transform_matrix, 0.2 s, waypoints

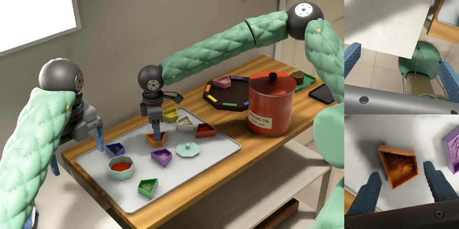R 815 -37 59, 0 0 -100, -84 55 0, 61. L 584 365 319, 0 0 -100, 0 -100 0, 110. Camera -181 707 982, 64 -52 -57, -66 -75 -5
right matrix: -0.546 -0.838 -0.002 0.815 -0.838 0.546 0.000 -0.037 0.001 0.002 -1.000 0.059; gripper: 0.061
left matrix: 1.000 0.001 -0.002 0.584 0.001 -1.000 0.001 0.365 -0.002 -0.001 -1.000 0.319; gripper: 0.110

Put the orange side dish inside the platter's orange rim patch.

right matrix: -0.546 -0.838 0.005 0.815 -0.838 0.546 -0.003 -0.038 0.000 -0.006 -1.000 0.043
left matrix: 1.000 0.001 -0.001 0.584 0.001 -1.000 0.002 0.365 -0.001 -0.002 -1.000 0.319
